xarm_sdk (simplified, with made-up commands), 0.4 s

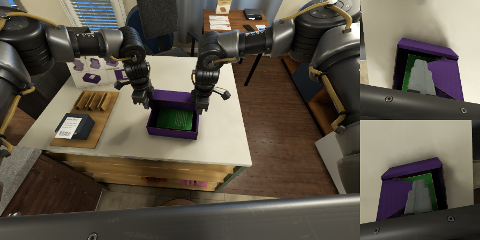R 521 -115 165, 1 0 -100, -98 18 -1, 0. L 565 122 165, 1 0 -100, 98 -19 1, 0. Base. Camera 118 -4 680, 57 -3 -82, -6 -100 0
right.set_servo_cartesian([520.5, -115.1, 164.8, -179.4, 0.2, -100.6])
right.set_gripper_position(0)
left.set_servo_cartesian([565.4, 121.5, 165.1, 179.4, -0.4, 79.0])
left.set_gripper_position(0)
base.move(0.0, 0.0, 0.0)

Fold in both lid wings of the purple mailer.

right.set_servo_cartesian([489.6, -110.2, 122.2, -179.8, 0.1, -100.7])
left.set_servo_cartesian([535.0, 128.3, 122.6, 179.8, -0.3, 79.1])
